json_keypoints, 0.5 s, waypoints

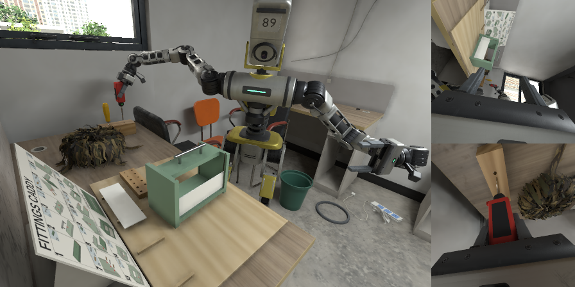R 57 -759 237, 46 -26 -85, 51 86 1, 42. L 300 369 231, 43 -90 -1, 4 1 100, 78. Base. Camera 1011 117 533, -86 -27 -43, -32 94 6
{"right": {"points": [1.3, -727.5, 338.3, 40.9, -785.8, 236.3, 72.4, -732.6, 236.9]}, "left": {"points": [248.4, 477.1, 231.3, 302.3, 369.5, 279.4, 298.6, 368.4, 181.7]}, "base": [0.0, 0.0, 0.000]}

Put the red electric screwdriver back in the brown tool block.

{"right": {"points": [3.2, -728.3, 335.5, 45.1, -782.3, 233.6, 71.5, -737.7, 233.9]}, "left": {"points": [248.4, 477.3, 231.5, 302.4, 369.6, 279.2, 298.7, 368.8, 181.5]}}
